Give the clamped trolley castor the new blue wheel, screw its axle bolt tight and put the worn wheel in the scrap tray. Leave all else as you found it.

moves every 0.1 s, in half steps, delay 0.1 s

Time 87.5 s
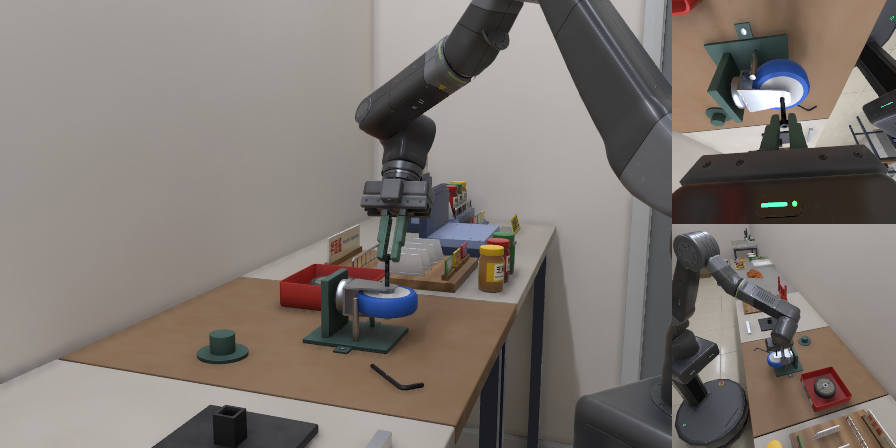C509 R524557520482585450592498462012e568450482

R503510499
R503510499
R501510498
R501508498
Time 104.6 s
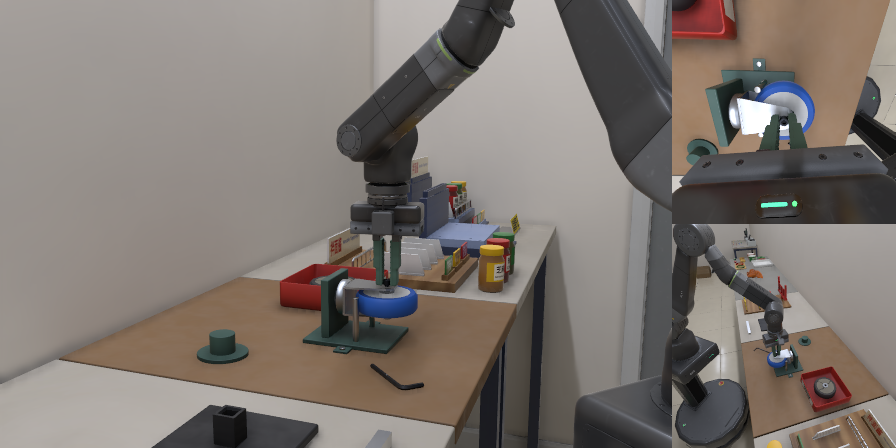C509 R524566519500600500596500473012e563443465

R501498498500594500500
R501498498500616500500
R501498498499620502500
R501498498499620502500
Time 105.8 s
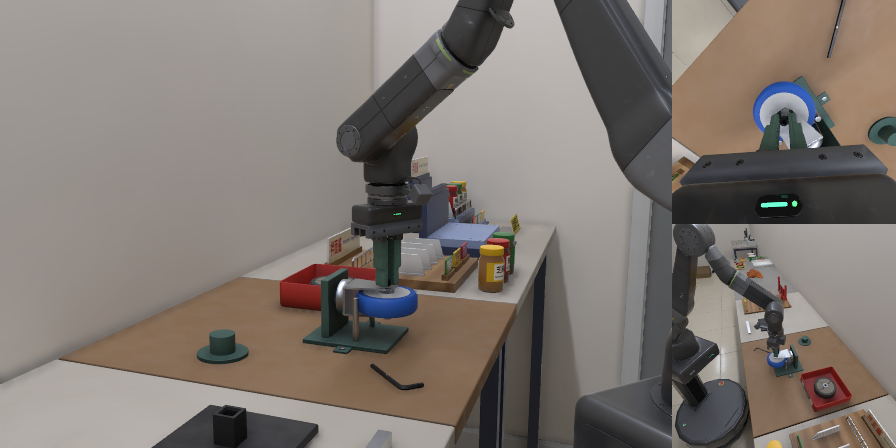C509 R524566519500600501408500461012e563443465

R501498498499620502500
R501498498499620502500
R501498498500620500500
R501498498500620500500
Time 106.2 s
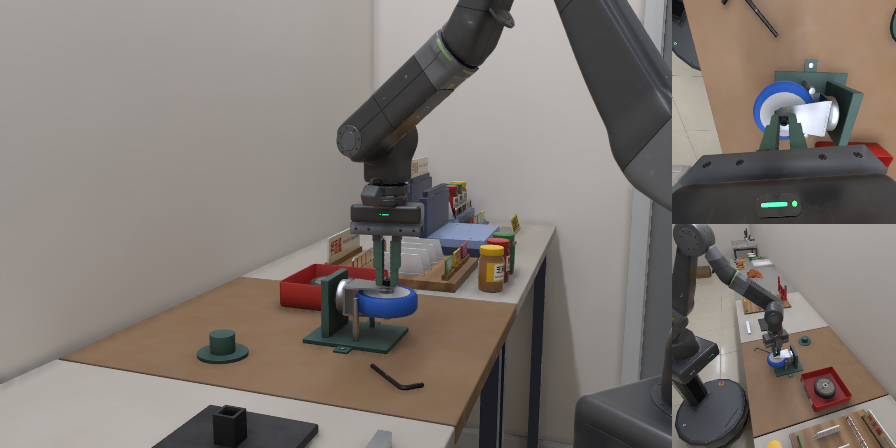C509 R524566519500600500412500547012e563443466

R501498498502620501500
R501498498502620501500
R501498498499620502500
R501498498499620502500
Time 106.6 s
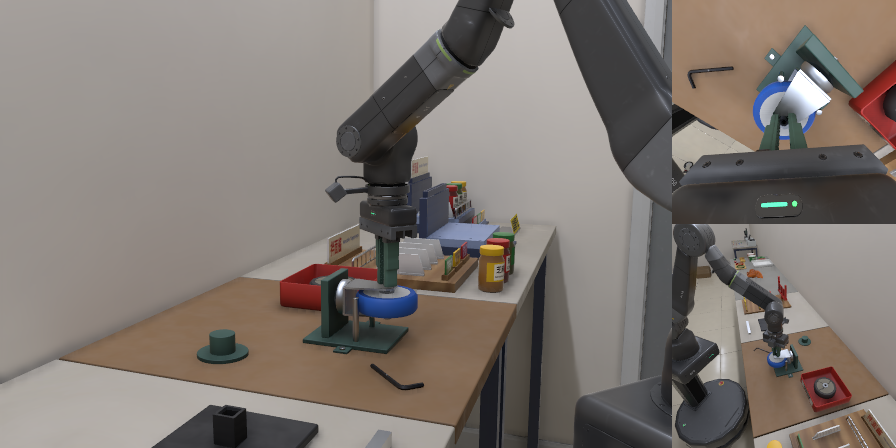C509 R524566519500600500470500595012e563443465

R501498498502612501510
R501498498500570500507
R501498498500526500500
hold
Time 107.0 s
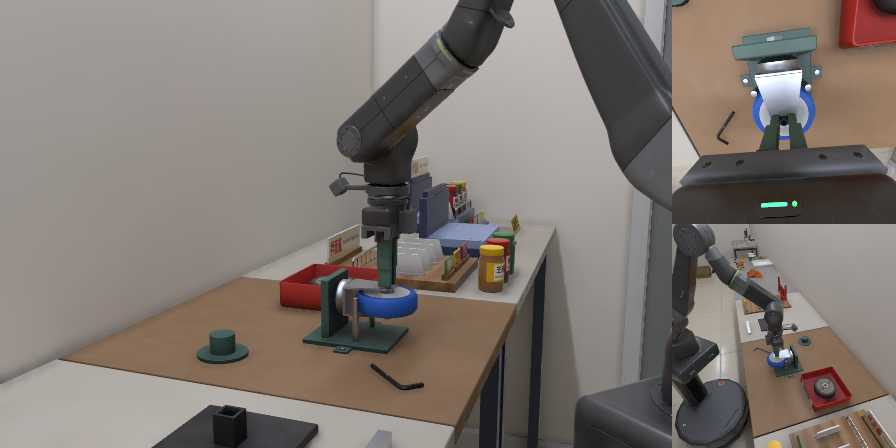C509 R524566519500600500544500590012e563443466

hold
hold
hold
hold
R503500499500450500500
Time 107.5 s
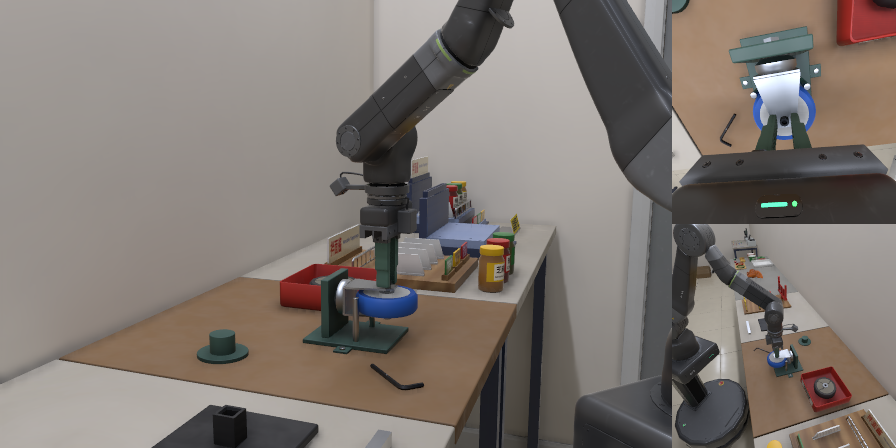C509 R524566519500600500544500590019e563443465

R503500499500402500500
R503498499500382500500
R503498499500380500500
R503498499500380500500
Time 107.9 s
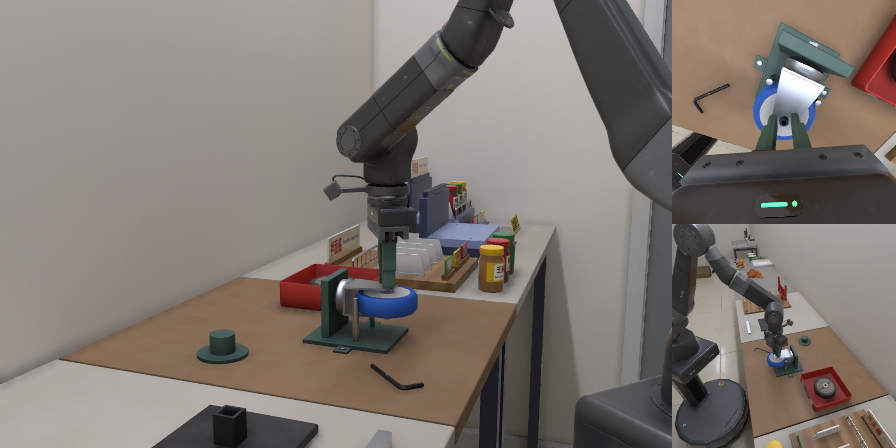C509 R524566519500600500466500594019e563443465

R501498498500380500500
R501498498500380500500
R503498499500380500500
R503498499500380500500
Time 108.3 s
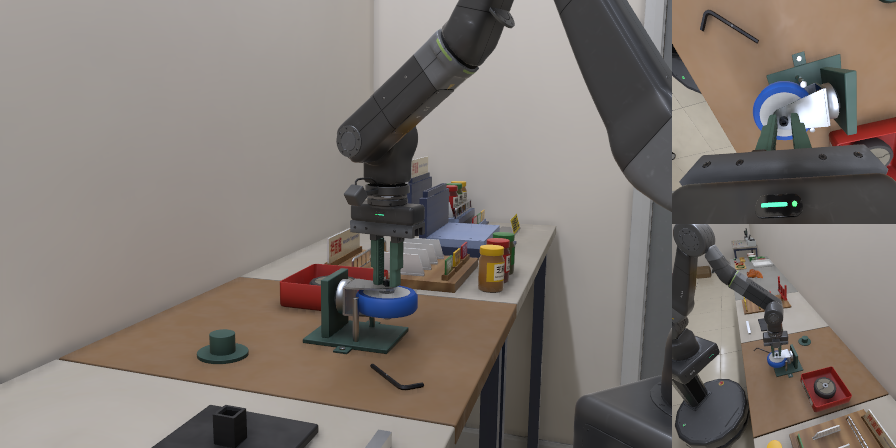C509 R524566519500600500406500533019e563443465

R503498499500380500500
R501498498500380500500
R501500498500380500500
R501500498500380500500
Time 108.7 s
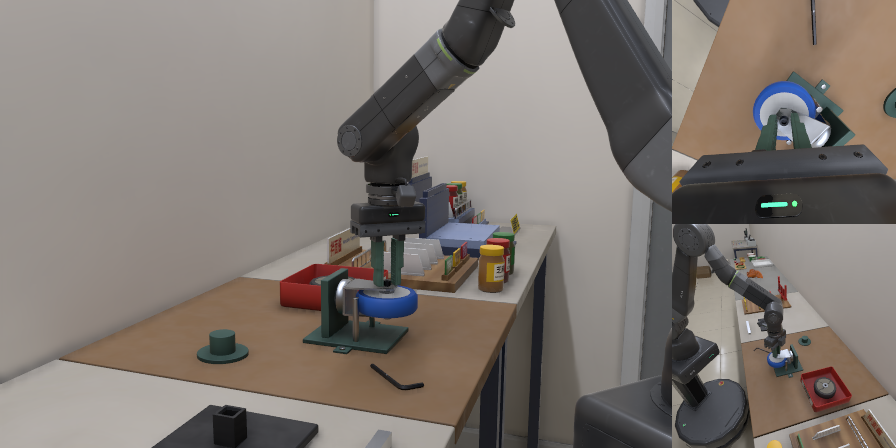C509 R524566519500600500415500448019e564443466

R503498499500380500500
R503498499501380498500
R503498499501380498500
R501498498500380500500
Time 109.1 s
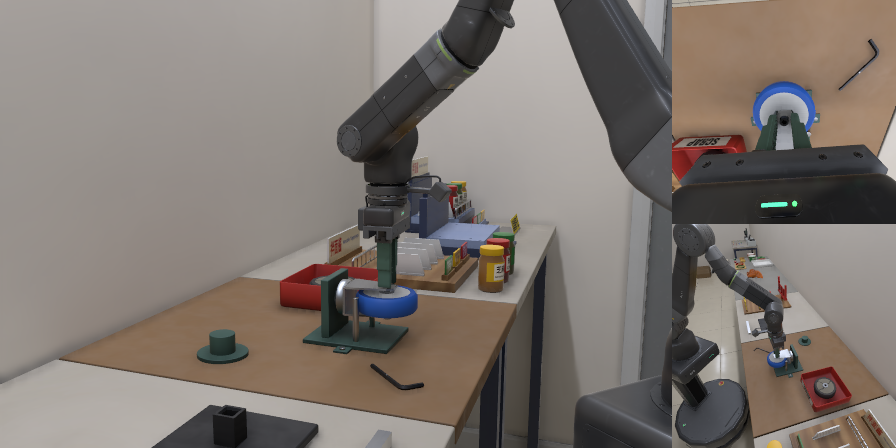C509 R524566519500600500487500401019e563443465

R501498498500382500500
R503498499500382500500
R503500499500380500500
R503500499500380500500
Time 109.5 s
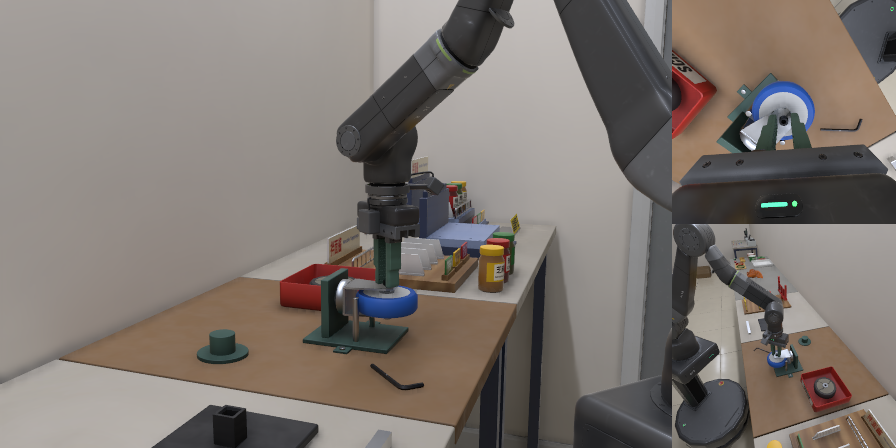C509 R524566519500600500560500420019e563443465

R501498498500388500489
R501498498500430500500
R503498499500474500500
hold
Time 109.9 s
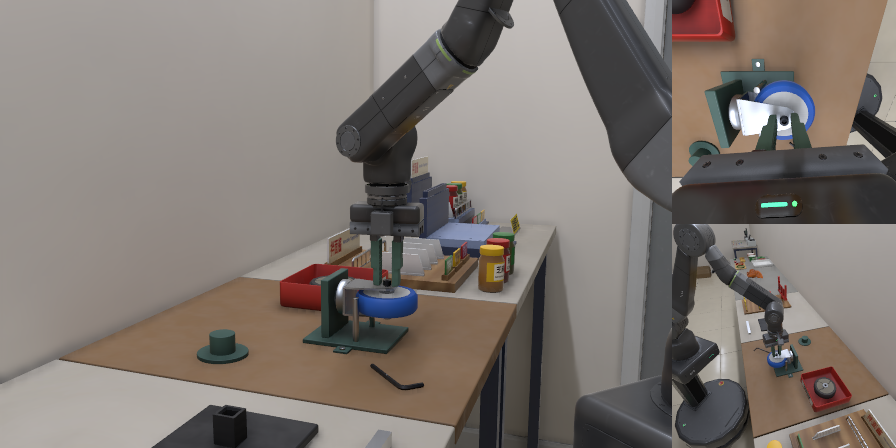C509 R524566519501600500596499473012e563443466

hold
hold
R503498499502508501495
R503498499502550501500
R503498499499594502500
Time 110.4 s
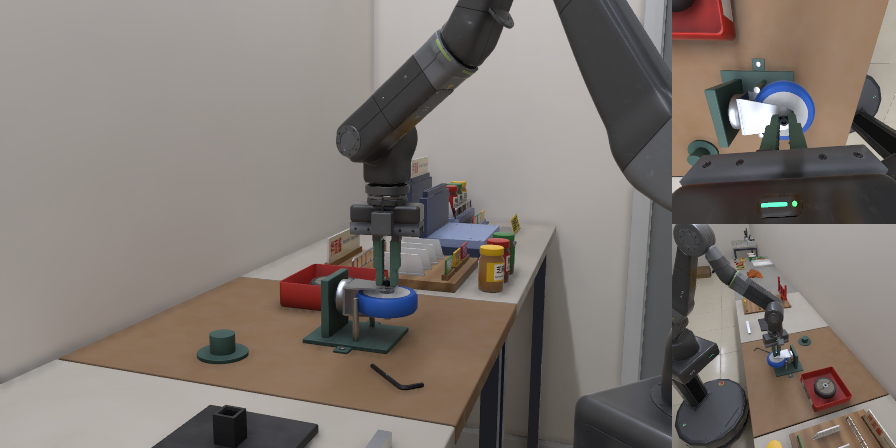C509 R524566519500600500594500467012e563443465

R503498499499614502500
R503498499500618500500
R503498499500620500500
R503498499500620500500
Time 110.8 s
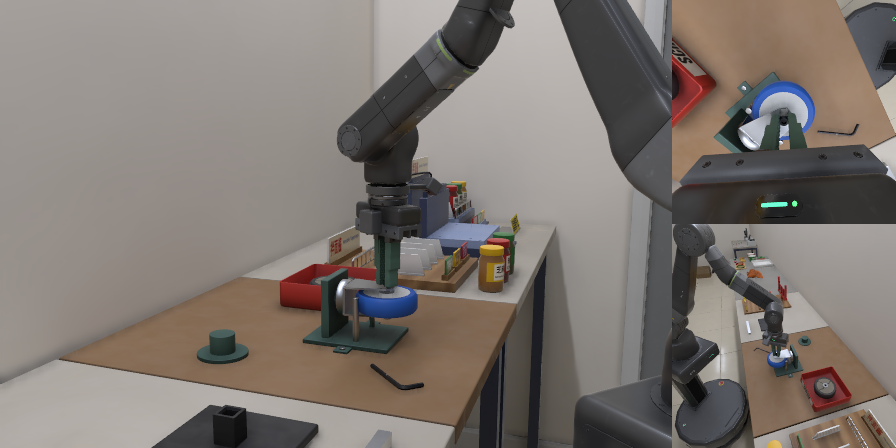C509 R524566519500600500548500412012e563443466

R503498499500620500500
R503498499500620500500
R503498499500620500500
R503498499500620500500
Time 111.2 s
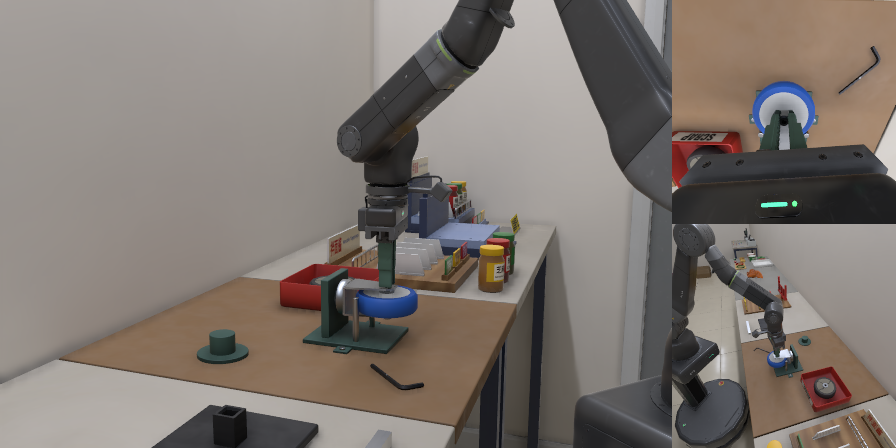C509 R524566519500600500452500412012e563443466

R503498499500620500500
R503498499500620500500
R501498498500620500500
R501498498500620500500
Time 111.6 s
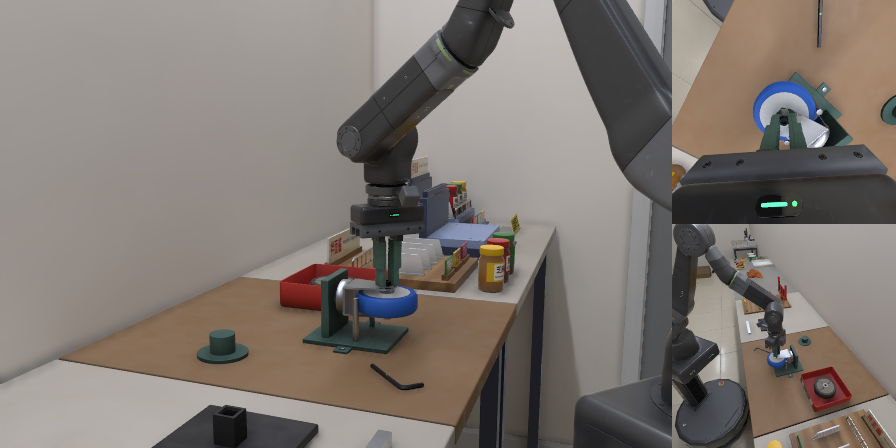C509 R524566519500600500404500471012e563443466

R501498498499620502500
R501498498499620502500
R501498498500620500500
R501500498500620500500
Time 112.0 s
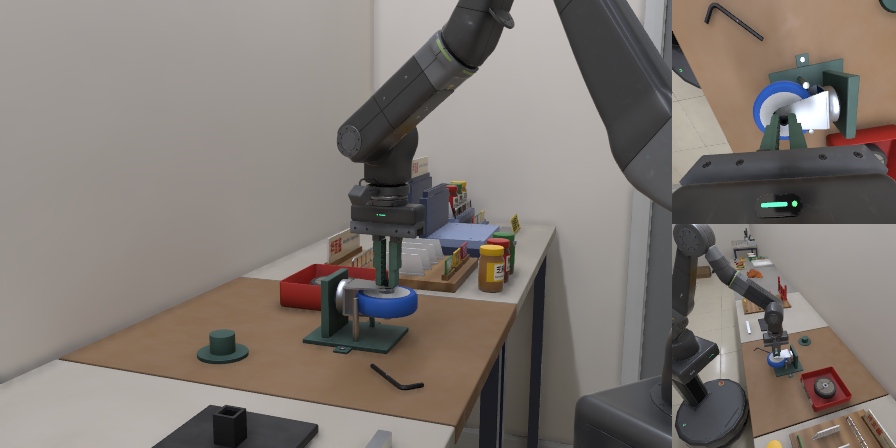C509 R524566519500600500417500556012e563443466

R501500498502620501500
R501500498502620501500
R501500498500620500500
R501498498499612502510
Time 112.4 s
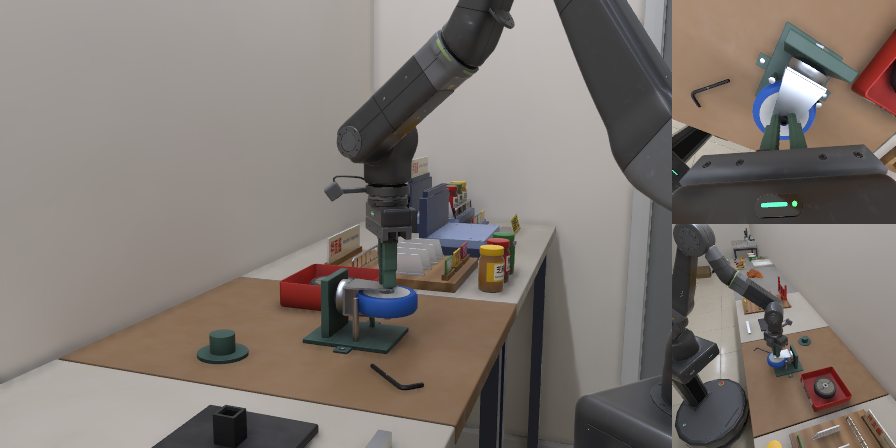C509 R524566519500600500492500600012e563443466

R501498498501570503507
R501498498502526501500
hold
hold
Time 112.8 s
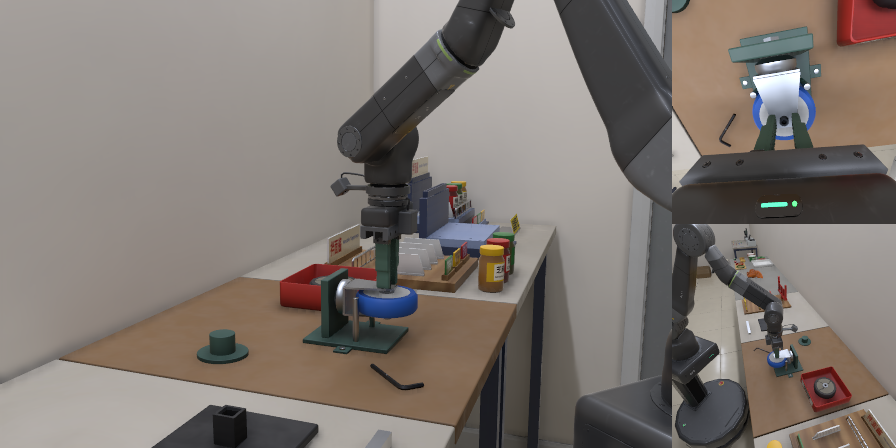C509 R524566519500600501544500590022e563443465

hold
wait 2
R503500499500450500500
R503500499500402500500
R503498499500382500500
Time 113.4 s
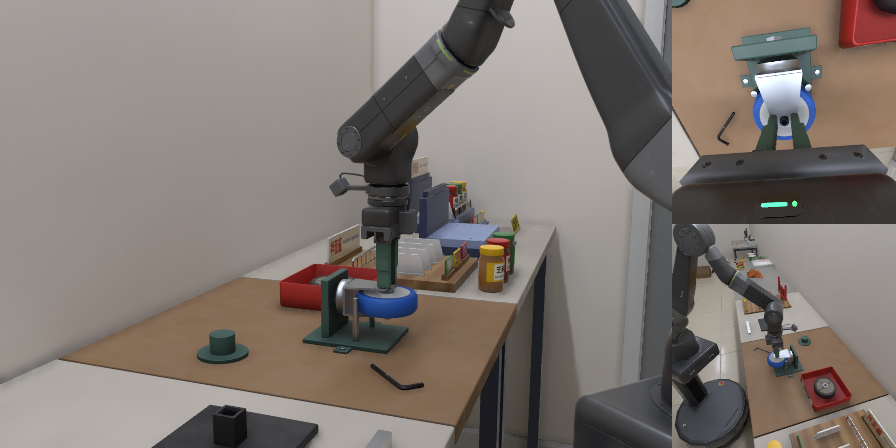C509 R524566519500600501531499595019e563443465

R501498498500380500500
R501498498500380500500
R501498498500380500500
R503498499500380500500
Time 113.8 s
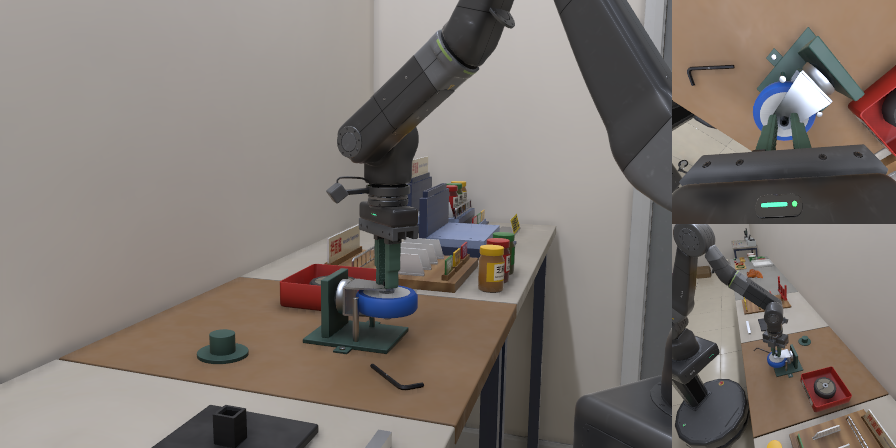C509 R524566519500600500438500578019e563443466

R503498499500380500500
R503500499500380500500
R503500499500380500500
R503498499501380498500
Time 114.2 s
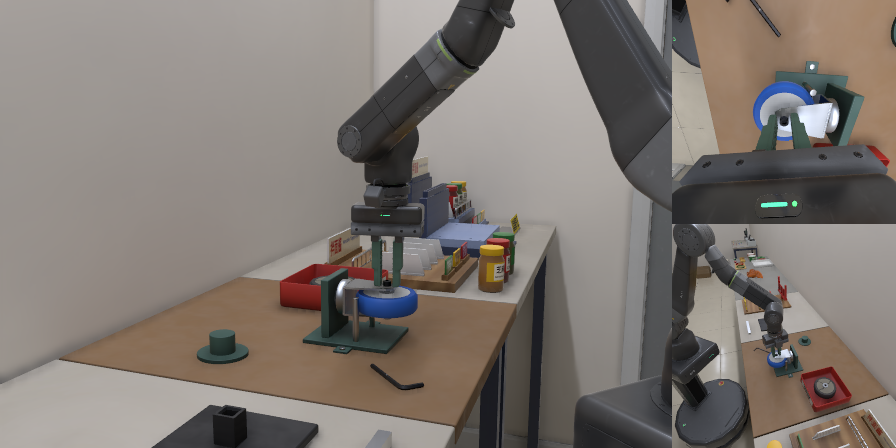C509 R524567519500600500400500500019e563443466

R501498498501380498500
R501498498500380500500
R502498501500380500500
R502498501500380500500
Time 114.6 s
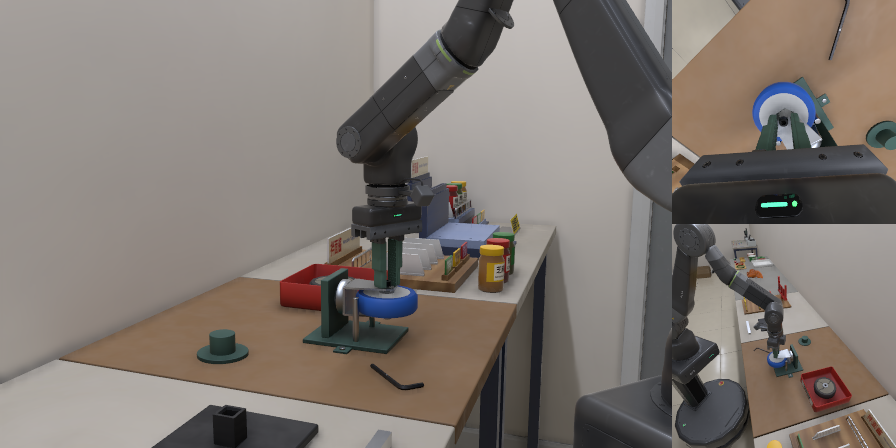C509 R524566519500600500437500423019e563443466

R501500498500380500500
R501500498500380500500
R503498499500380500500
R503498499500380500500
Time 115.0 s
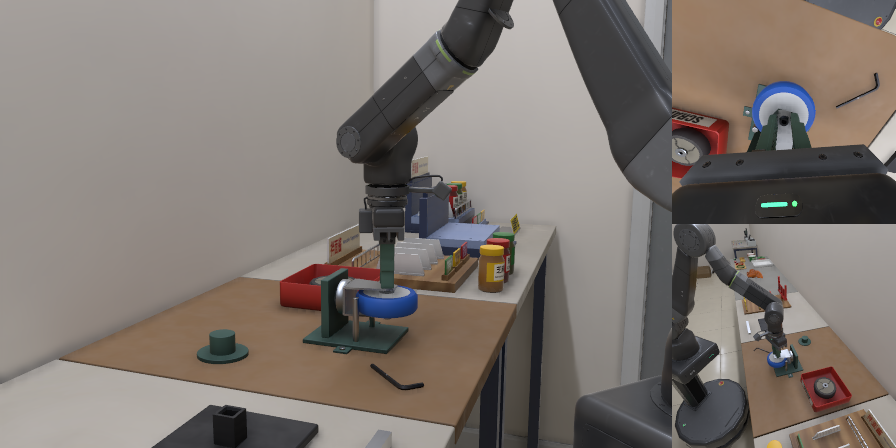C509 R524567519500600500521500402019e563443466

R503498499500380500500
R501498498500380500500
R501498498500388500481
R501500498502430501500
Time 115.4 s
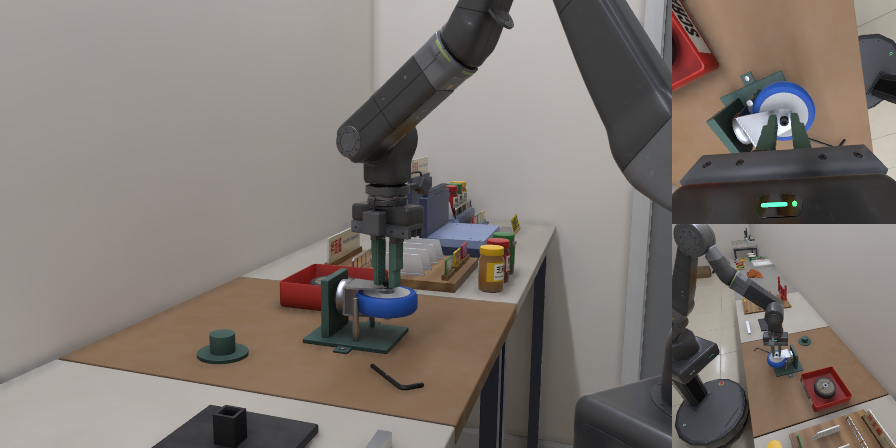C509 R524566519500600500583500445019e563443466

R503500499502474501500
R503498499500496500500
hold
hold
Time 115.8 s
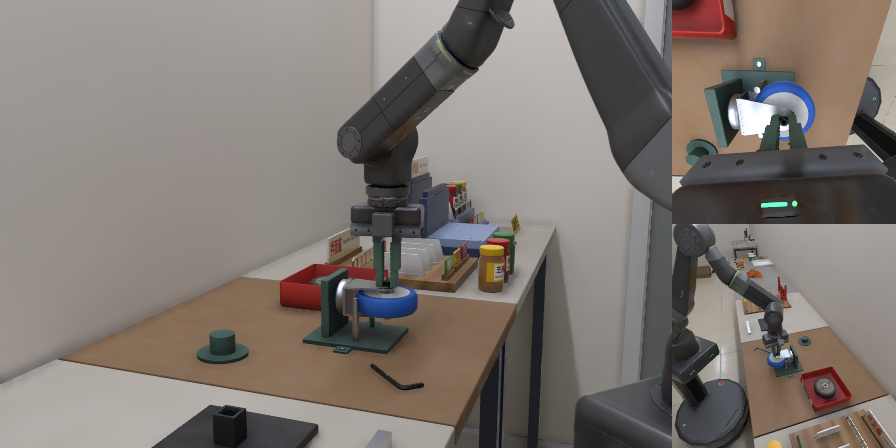C509 R524567519500600500596500474012e563443466

R503498499500508500500
R503498499500550500500
R501498498500594500500
R501498498500616500500
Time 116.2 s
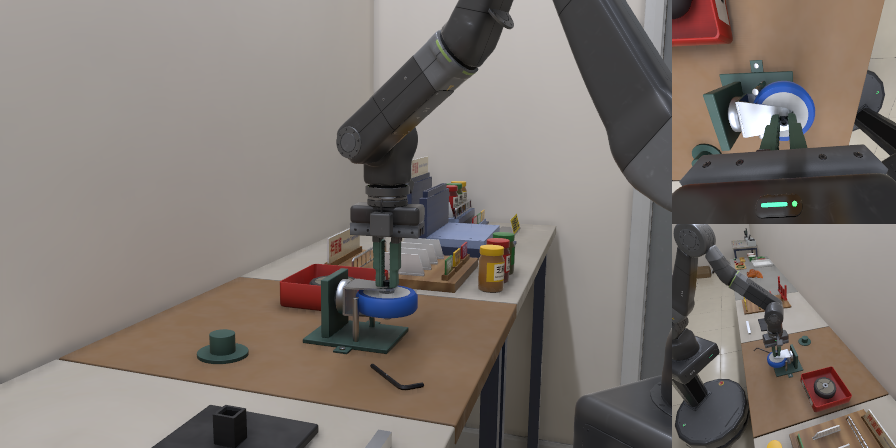C509 R524567519500600500587500450012e563443466

R501498498500620500500
R503498499500620500500
R503498499502620501500
R503498499500620500500
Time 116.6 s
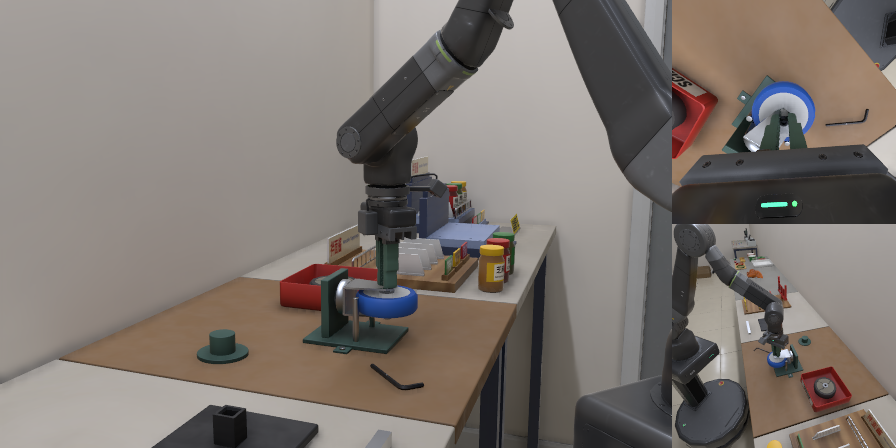C509 R524567519500600500528500404012e563443466

R503498499500620500500
R503498499500620500500
R501498498500620500500
R501498498500620500500
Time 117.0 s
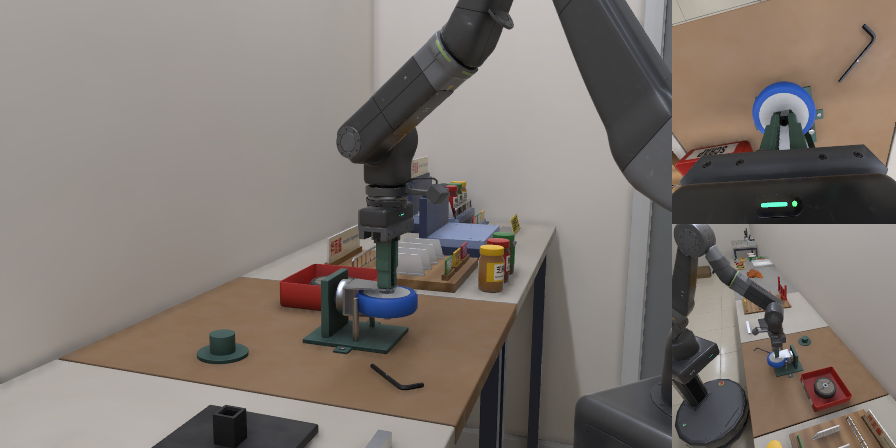C509 R524567519500600500443500418012e563443466

R501498498500620500500
R501498498500620500500
R501498498500620500500
R501498498500620500500
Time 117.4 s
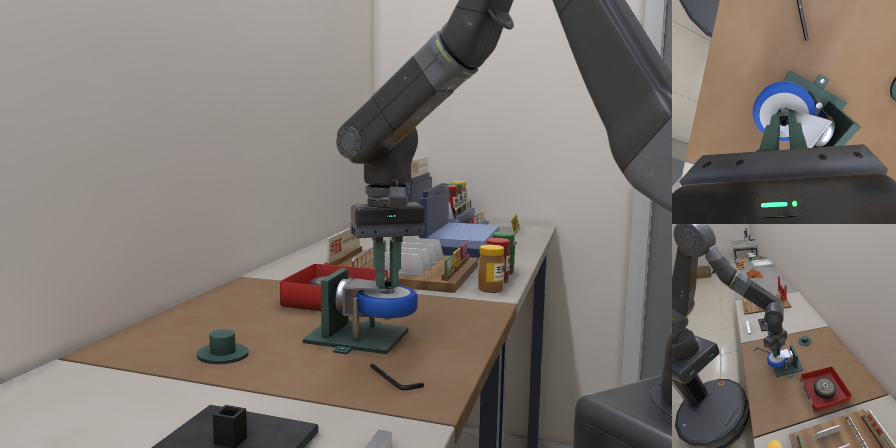C509 R524567519500600500400500493012e563443466

R501498498500620500500
R501498498500620500500
R501498498500622500500
R501498498500622500500
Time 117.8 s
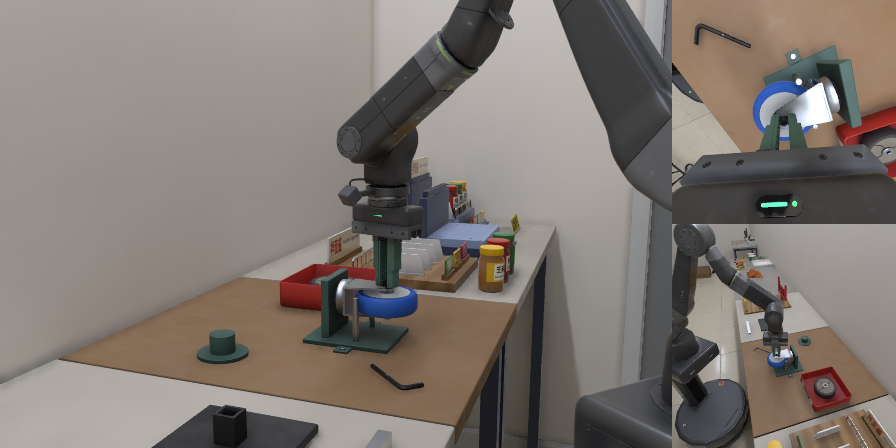C509 R524567519500600500440500580012e563443466

R501498498500620500500
R501498498500620500500
R501500498500612500522
R501500498500570500500
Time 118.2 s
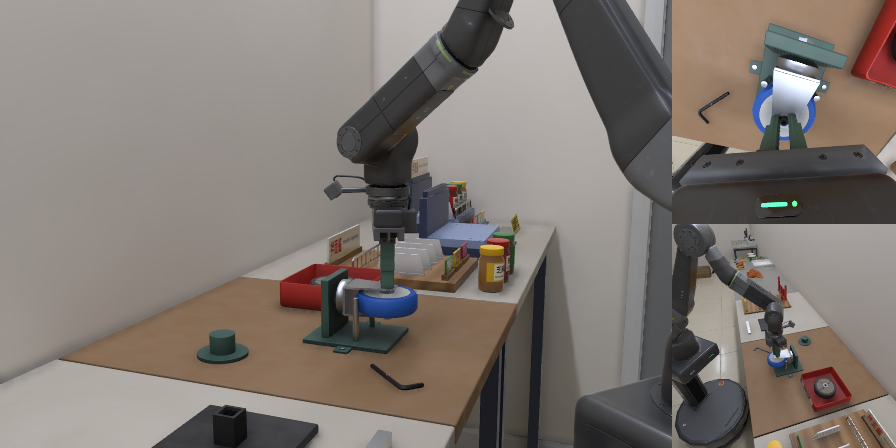C509 R524567519500600500524500597012e563443466

R501500498500526500500
hold
hold
R503500499500500500500
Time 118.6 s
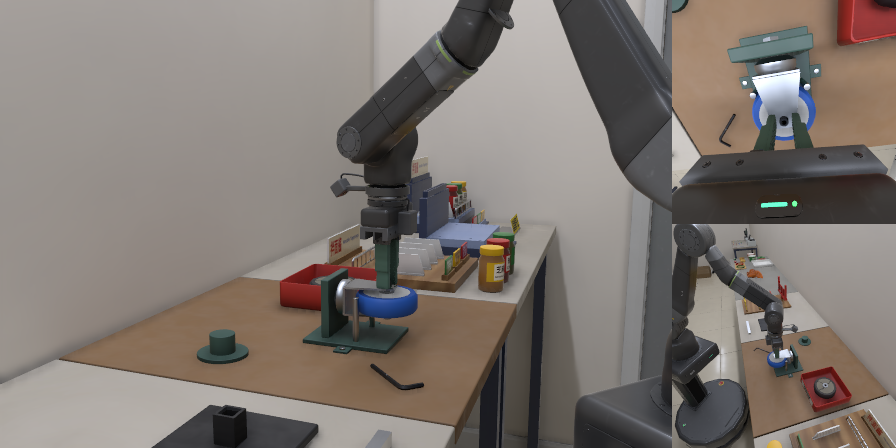C509 R524567519500600500544500590034e563443466

hold
hold
R501488498
R502478497500496500500
R502468492500484500500
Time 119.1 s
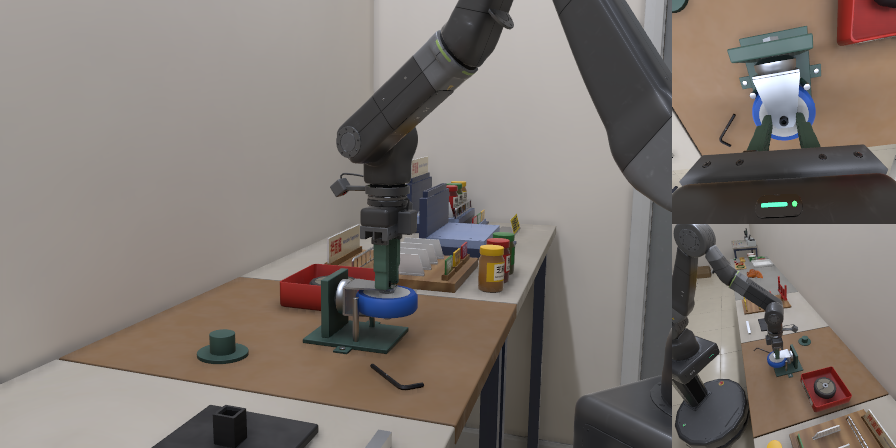C509 R524565519500600500544500590034e564442465

R503466486500470500500
R500470470502452501500
R500478454500436500500
R498488446500428500500
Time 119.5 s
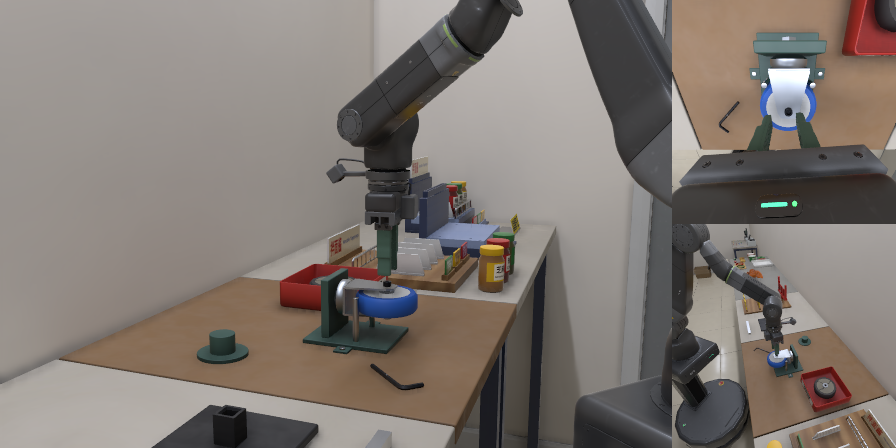C509 R524559515500600501517500598034e567438459

R500500447500424500500
R500510450500422500500
R499512452500422500500
R499514456500424500500
